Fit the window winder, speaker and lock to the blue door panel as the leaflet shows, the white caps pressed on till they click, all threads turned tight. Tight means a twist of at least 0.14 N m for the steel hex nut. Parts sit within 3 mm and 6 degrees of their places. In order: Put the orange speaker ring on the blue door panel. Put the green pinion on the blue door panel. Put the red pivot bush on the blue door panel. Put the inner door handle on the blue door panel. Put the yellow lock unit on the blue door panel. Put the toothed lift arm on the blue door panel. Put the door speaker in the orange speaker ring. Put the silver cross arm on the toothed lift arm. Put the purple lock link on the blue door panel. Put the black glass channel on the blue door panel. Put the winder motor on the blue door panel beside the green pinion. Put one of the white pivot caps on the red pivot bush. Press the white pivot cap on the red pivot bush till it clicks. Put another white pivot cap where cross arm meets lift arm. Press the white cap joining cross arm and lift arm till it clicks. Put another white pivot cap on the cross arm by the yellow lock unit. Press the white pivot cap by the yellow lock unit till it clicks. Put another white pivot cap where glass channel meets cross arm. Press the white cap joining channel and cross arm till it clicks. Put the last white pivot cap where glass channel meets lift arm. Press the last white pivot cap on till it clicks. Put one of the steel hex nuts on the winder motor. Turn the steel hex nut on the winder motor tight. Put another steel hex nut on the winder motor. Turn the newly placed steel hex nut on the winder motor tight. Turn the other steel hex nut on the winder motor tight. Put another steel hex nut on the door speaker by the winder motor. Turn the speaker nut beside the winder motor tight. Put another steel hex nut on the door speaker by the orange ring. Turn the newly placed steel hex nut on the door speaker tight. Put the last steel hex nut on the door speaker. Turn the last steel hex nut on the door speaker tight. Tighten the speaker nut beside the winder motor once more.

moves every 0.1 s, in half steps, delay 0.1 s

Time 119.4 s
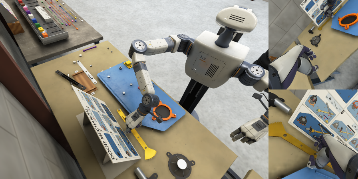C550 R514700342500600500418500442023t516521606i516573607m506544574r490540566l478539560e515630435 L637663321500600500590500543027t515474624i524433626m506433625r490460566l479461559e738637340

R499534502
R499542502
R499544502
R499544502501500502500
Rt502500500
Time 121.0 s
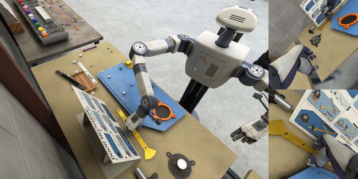C550 R513705341501600500418501443013t519524606i518561605m506544574r490540566l478539560e516633434 L637663321500600500590500543027t515474624i524433626m506433625r490460566l479461559e738637340

Ri500498503
Ri500497502
hold
Ri500497502
Ri500497502
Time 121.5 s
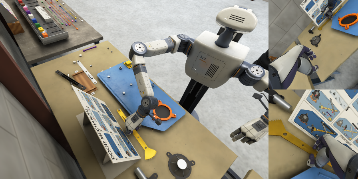C550 R513704341500600500418500443011t519524606i519557606m506544574r490540566l478539560e516633434 L637663321500600500590500543027t515474624i524433626m506433625r490460566l479461559e738637340

Ri500497502
Ri500497502
Ri500497502
Ri500499501
Rt498502499i500499499m500500499r500500499l501500499
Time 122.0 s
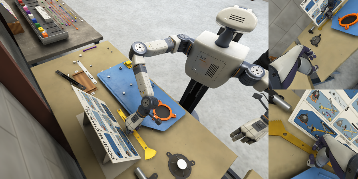C550 R513704341500600499418499443009t519524606i519552606m506543574r490540566l478539560e516633434 L637663321500600500590500543027t515474624i524433626m506433625r490460566l479461559e738637340

Rt498506498i501496497m500500497r500500497l501500497
Rt499509497i502493496
Rt499507498m500500497r500500497
Rt499508498i500493498m500500497r500500497l501500497
Rt500508498i500495500m500500497
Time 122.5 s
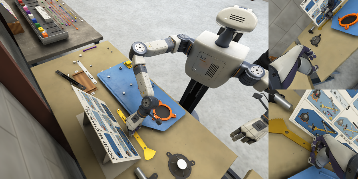C550 R514705342500600500418500443000t519533604i521546602m506544570r490540562l479539556e516633434 L637663321500600500590500543027t515474624i524433626m506433625r490460566l479461559e738637340

Rt500509497i500493499m500500497r500500497
Rt500510496i501492496m500500497r500501497l500500498
Ri501495497m500500497l500500498
Rt500510495i502491495m500500497r500501497l500501498
Rm500500497
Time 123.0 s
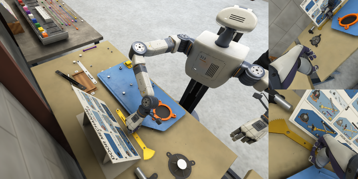C550 R514705342500600499418500442000t519536605i520546605m506544566r490541558l479540553e515633435 L637663321500600500590500543027t515474624i524433626m506433625r490460566l479461559e738637340

Ri501494496r500501498l500501499
Rm500501498l500501499
Rt500509496i502492494m500501499
Rt499504498i500500498m500500502r500500501l500500501
Rt498493501i498515503m500499507r500499504l500499503
Rt498486502i497522503m500499509r500499508l501498507
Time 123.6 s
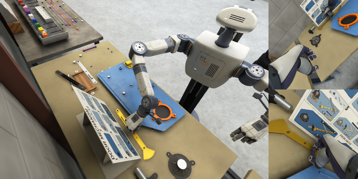C550 R514705342500600499418500442000t518534605i520550603m507543568r490541559l478540553e515633435 L637663321500600500590500543027t515474624i524433626m506433625r490460566l479461559e738637340

Ri496527504m500500507r500499505
Rt498488502i496525504m500500505
Rt498487502i496522503r500500502l500500502
Rt498487501i497518503
Rt497488500i498514503
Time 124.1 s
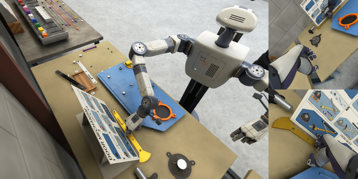C550 R513705341500600499418499443022t519524607i516577605m507543574r490540565l479539559e516633434 L637663321500600500590500543027t515474624i524433626m506433625r490460566l479461559e738637340

Rt496489499r500500501
R502508508t496489500i498507504
R502496508t496489499i499505504
R503480510t496489499i499503505
R503460510i499502504e497472511
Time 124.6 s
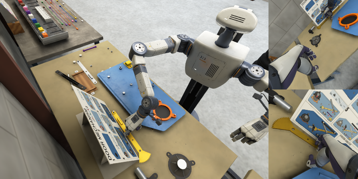C550 R514703341500600500418500443026t520521607i515582608m507543574r490540565l479539559e516632434 L637663321500600500590500543027t515474624i524433626m506433625r490460566l479461559e738637340

R503444510t495489498i500497501
R503444510i501492499
R501460504t500502499i501492498
R498482499t502506499
Rt502506499
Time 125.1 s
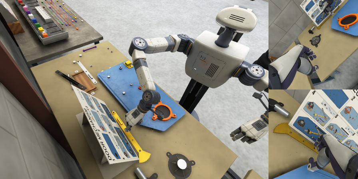C550 R514693342500600500418500442027t516517607i516574608m507543574r490540565l479539559e515627436 L637663321500600500590500543027t515474624i524433626m506433625r490460566l479461559e738637340

R500500500
Rt500502500
hold
Rt504503501i500503501m500500501
Rt527516503i500518507m499499515r500499505l500500502
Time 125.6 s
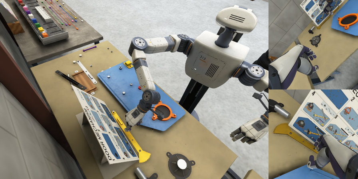C550 R514693342500600500418500442023t519521607i516575609m507543575r490540566l479539559e515627436 L637663321500600500590500543027t515474624i524433626m506433625r490460566l479461559e738637340

Rt545536496i503545504m497528545r498509534l500499513
Rt546554482i505556495m497581544r493550554l492521540
Rt523561469i508544488m499602515r493594533l481565537
Rt496553469i508523487m501579487r494596498l480581512
Rt490532478i506512489l487559490
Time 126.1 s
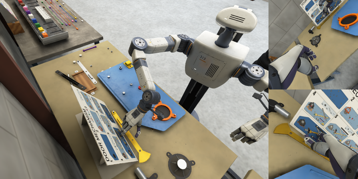C550 R514693342500600500418500442029t566597577i525638603m504643611r483634608l460607598e515627436 L637663321500600500590500543027t515474624i524433626m506433625r490460566l479461559e738637340

Rt495510492i502503497m500509493l497521488
Rt498494506i494480516m499486509r500495503l501502498
Rt493478514i491446529m499431514r502451521l503479511
Rt481466514i492419523m501402482r506409501l511440506
Rt469457503i498427507m503419454r507410463l517427478
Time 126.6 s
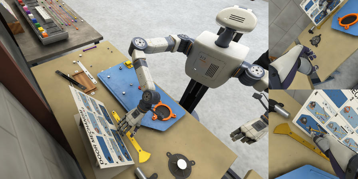C550 R514693342500600500418500442000t553583588i517592628m504580621r485593620l464592603e515627436 L637663321500600500590500543027t515474624i524433626m506433625r490460566l479461559e738637340

Rt470463494i501457498r505446451l513447459
Rt480475494i501486497m501493478l509481463
Rt490489496i500499500m500499494l503498484
Ri499502500r500500494l501500495
R500488500t493495498
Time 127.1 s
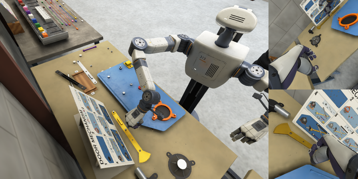C550 R514693342500600500418500442000t526546584i518545623m506543575r490540569l478539560e515627436 L637663321500600500590500543027t515474624i524433626m506433625r490460566l479461559e738637340

R500466500t495497497i499504500r500501496
R499438498t499498499i499505501
R499412496t497498498i499503501e506458505
R497414476500496500500t497499498i499503502e514460485
R492444440500492500500i499502502e527480456
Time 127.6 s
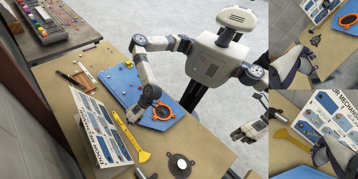C550 R513677339500600500419500441000t521544581i517550625m506543574r490540566l478539560e516620437 L637663321500600500590500543027t515474624i524433626m506433625r490460566l479461559e738637340

R489482422500490500500i500500501e531504443
R490510432500492500500i500497499
R492530459
R497544484
R498552499
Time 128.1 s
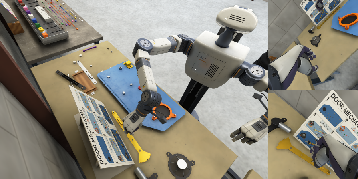C550 R511680327500600500422500438000t521544581i517548624m506543574r490540566l478539560e522623426 L637663321500600500590500543027t515474624i524433626m506433625r490460566l479461559e738637340

R500556500
R500554500
R500548500e500520494
R500534500e501508498
Re501504498
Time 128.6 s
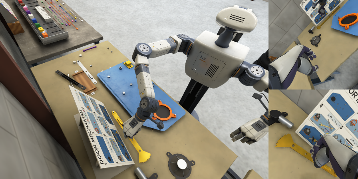C550 R511692327500600500422500438000t521544581i517548624m506543574r490540566l478539560e521629425 L637663321500600500590500543027t515474624i524433626m506433625r490460566l479461559e738637340

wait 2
R500500500
R500502500
R505514503
R507528504
R507534504
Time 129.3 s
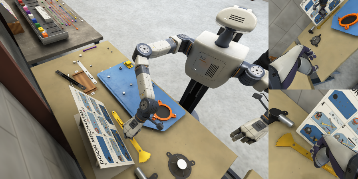C550 R512695328500600500422500438000t521544581i517548624m506543574r490540566l478539560e521630425 L637663321500600500590500543027t515474624i524433626m506433625r490460566l479461559e738637340

R505528503
R502522501
R502518501
R500510500
hold
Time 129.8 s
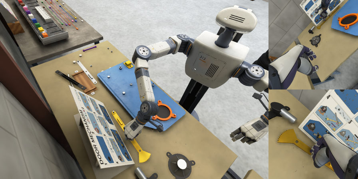C550 R513700328500600499422500438000t521544581i517547624m506543574r490540566l478539560e521633425 L637663321500600500590500543027t515474624i524433626m506433625r490460566l479461559e738637340

hold
R505506503
R512506505
R522506510
R532506515
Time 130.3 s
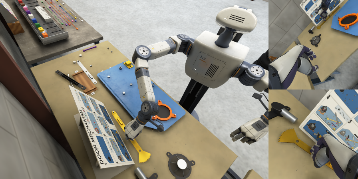C550 R515700329500600499422499438000t521544581i516552626m506543574r490540566l478539560e521633425 L637663321500600500590500543027t515474624i524433626m506433625r490460566l479461559e738637340

R539506518i500498499e497490505
R538508516i501493498
R526508511i502491497
Ri502490497
Ri501491497
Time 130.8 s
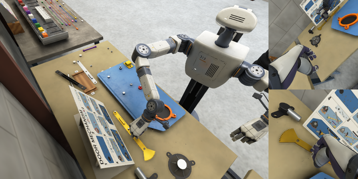C550 R520700332499600499422499438000t521544581i517550625m506543574r490540566l478539560e520631426 L637663321500600500590500543027t515474624i524433626m506433625r490460566l479461559e738637340

Ri501494498
hold
hold
R502494501i500498499
R502478501
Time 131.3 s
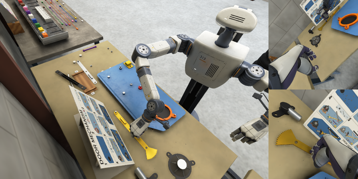C550 R521700332500600500422500438000t521544580i518545624m506543574r490540566l478539560e520631426 L637663321500600500590500543027t515474624i524433626m506433625r490460566l479461559e738637340

R500464500
R500456500i500501500
R500458500
R500464500
R500476500i500502501
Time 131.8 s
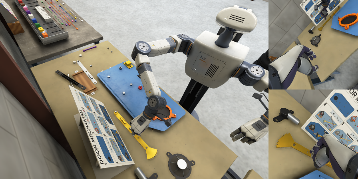C550 R521690332500600500422500438000t521543580i518544623m506543574r490540566l478539560e520627428 L637663321500600500590500543027t515474624i524433626m506433625r490460566l479461559e738637340

hold
hold
Ri499502501
Ri499502501
Ri499503501
Rt500501509i498513504
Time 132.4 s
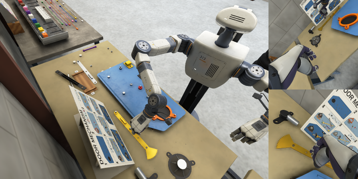C550 R521689332500600500422500438000t521544580i517548624m506543574r490540566l478539560e520626428 L637663321500600500590500543027t515474624i524433626m506433625r490460566l479461559e738637340

Rt498489532i498532504
Rt495463543i498546501
Rt495445532i500545497l501500500
Ri500532495
Rt499476500
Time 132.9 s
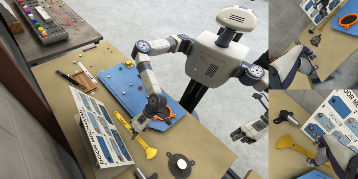C550 R521689332500600500422500438065t516493624i515602625m506543574r490540566l478539560e520626428 L637663321500600500590500543027t515474624i524433626m506433625r490460566l479461559e738637340

Rt499491498
hold
hold
R500476500t500509501i500492501e502480501
R496450501t500512501i500488501
R486428510500498500500t500514501i500488501
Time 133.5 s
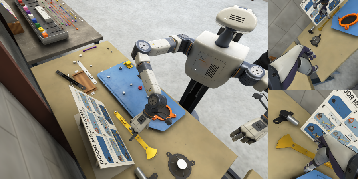C550 R521685332500600500422500438059t515495624i515596627m506543574r490540566l479539560e520623428 L637663321500600500590500543027t515474624i524433626m506433625r490460566l479461559e738637340

R472430525502496499500t500510497i500494499
R459458537502494499500t500511491i500492490
R456496541500492500500t501513483i500491485
R469530528i501490483
R485548513t500509490i501491490e491516511
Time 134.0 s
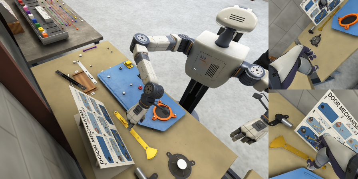C550 R513677339500600500425500434034t516513613i515581615m506543574r490540566l479539560e516621438 L637663321500600500590500543027t515474624i524433626m506433625r490460566l479461559e738637340

R496558501t499503499i500497500m500500499r500500499l500500499
R500560500t500502499i500497499m500501500r500499500
R500560500t501504499i501495498m500500499r500500499
R501560502t501511496i502489494m500500498r500500498l501501498
R500554500t500501499i500498499m500500501r500501500l501500500
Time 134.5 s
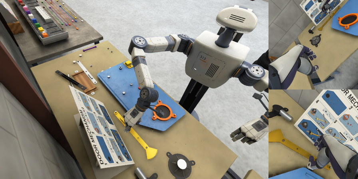C550 R512691340500600500425500434023t516520607i517572607m506544574r490540565l478539559e515628437 L637663321500600500590500543027t515474624i524433626m506433625r490460566l479461559e738637340

R502546499t500498500i500503501m500500501r500500501
R502528499i499505502
Rl500500501
hold
hold
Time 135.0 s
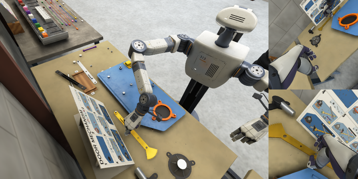C550 R513699340500600500425500434023t517520606i517573608m506544574r490540566l479539560e515631436 L637663321500600500590500543027t515474624i524433626m506433625r490460566l479461559e738637340

hold
R498508501e501496498
R498516501
R498524501502502501500
R500526500
R501526502500500500500
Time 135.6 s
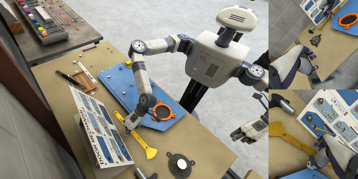C550 R512702340500600501424500435023t517521606i517573608m506544574r490540566l479539560e515632435 L637663321500600500590500543027t515474624i524433626m506433625r490460566l479461559e738637340

R502524501
R501516502
hold
Ri500501501
hold
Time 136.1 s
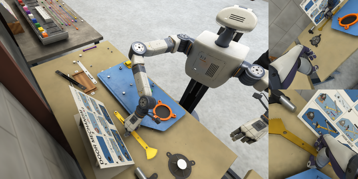C550 R512705340500600500424500435022t517521606i517573607m506544574r490540566l479539560e515634435 L637663321500600500590500543027t515474624i524433626m506433625r490460566l479461559e738637340

hold
Rt500504500i500496501
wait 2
Rt500503501i500496501
Ri500496501
Rt500498501i500496501
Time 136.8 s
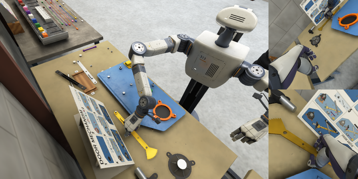C550 R512705340500600500425500434015t517525606i517567607m506544574r490540566l479539560e515634435 L637663321500600500590500543027t515474624i524433626m506433625r490460566l479461559e738637340

Ri500496501
Rt500496500i500496501
Ri501496501
Ri501496500
Rt500503499i500498499
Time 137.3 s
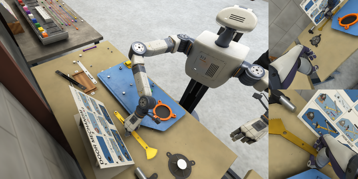C550 R512705340500600500424500434016t517522606i518563607m506543574r490540566l479539560e515634435 L637663321500600500590500543027t515474624i524433626m506433625r490460566l479461559e738637340

Rt500505499i500498499m500500498r500500498l500500498
Ri500498499m500500497r500500497
Rt500504500i500497500l500500498
Rt501503499i501496499m500500497r500501498l500501498
Rt501503499i501495498m500500497r500501498
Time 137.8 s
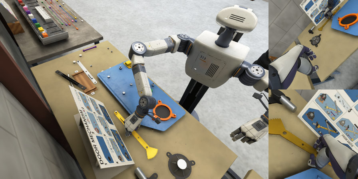C550 R512705340500600500425500434012t517526606i518563607m506544570r490541563l478540557e515634435 L637663321500600500590500543027t515474624i524433626m506433625r490460566l479461559e738637340

Rt501503499i501494498r500501498l501501498
Rt500504498i501493497m500500498r500501498l501500498
hold
Rt500505498i501491497m500501498r500500498l500500498
hold
R498506501t500506497i501490496m500500498r499501498
R498500501i502489495m500500498r499501498l500501499
R498492501
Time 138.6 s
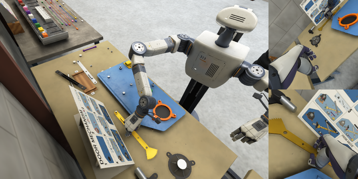C550 R512705340500600500425500434012t517527607i518564608m506544565r490542558l478541553e515634435 L637663321500600500590500543027t515474624i524433626m506433625r490460566l479461559e738637340

R500484500t501508496i503488494m500501498r500501498l500501499
R500476500
R502464499
R500454500t500509495i501488494m500500499r500500499l500500499
R499440498e501468504
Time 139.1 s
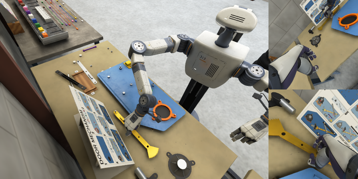C550 R512699340500600500425500434012t518527608i520563608m506545564r490543557l478541552e515631436 L637663321500600500590500543027t515474624i524433626m506433625r490460566l479461559e738637340

R500430500e502460506
R501418502e502456508
R500418508
R498428520500496500500
R495442533502494499500
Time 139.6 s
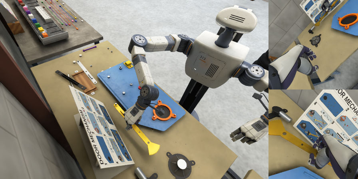C550 R512680342500600500425500433012t518527608i519563608m506545563r490543556l478541551e515622440 L637663321500600500590500543027t515474624i524433626m506433625r490460566l479461559e738637340

R491460553500492500500
R489474568500490500500
R487486581500488500500e477494584
R486494586500488500500e480498592
R485496588500486500500e483504597
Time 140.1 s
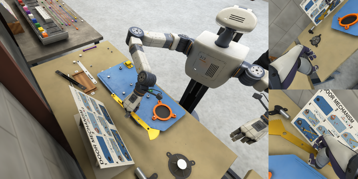C550 R509676358499600500431500428012t518527608i519563608m506545563r490543556l478541551e510620458 L637663321500600500590500543027t515474624i524433626m506433625r490460566l479461559e738637340

R485498588502486499500e488510598
R485498588502486499500e494512596
R487498588500486500500e499514599
R487498588500486500500e504516597
R485496590500486500500e511518597
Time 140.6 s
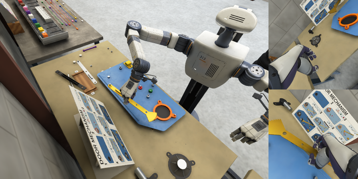C550 R505676382499600500441500419012t518527608i519563608m506545563r490543556l478541551e508623482 L637663321500600500590500543027t515474624i524433626m506433625r490460566l479461559e738637340

R485496590501486498500
R485496590501488498500
R487498588500488500500
R487496588500486500500
R487496588500486500500
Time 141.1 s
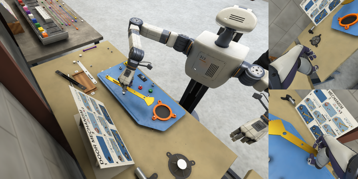C550 R502676404499600500451500413012t518527608i519563608m506545563r490543556l478541551e514630506 L637663321500600500590500543027t515474624i524433626m506433625r490460566l479461559e738637340

R485496590500486500500
R485498588500486500500
R487498588502486499500
R490502576502488499500
R491506561502490499500t499509494r500501499
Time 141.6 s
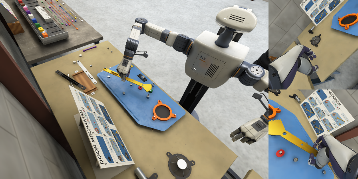C550 R498676424499600500461500408012t518527608i519563608m506545563r490543556l478541551e525638525 L637663321500600500590500543027t515474624i524433626m506433625r490460566l479461559e738637340

R494516542
R495526526500496500500
R498536513
R499540504
R500538500
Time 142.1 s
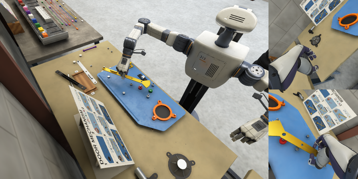C550 R498684429499600500463500407012t517527608i519563609m506545563r490543556l478541551e530641531 L637663321500600500590500543027t515474624i524433626m506433625r490460566l479461559e738637340

R500530500
R501516502
hold
R502498499
hold
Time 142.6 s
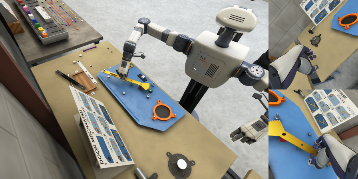C550 R498687429499600500463500407012t517527608i519563609m506545563r490543556l478541551e530641531 L637663321500600500590500543027t515474624i524433626m506433625r490460566l479461559e738637340

hold
hold
R500498500498500501500
R500498500496502501500
R500500500496502501500
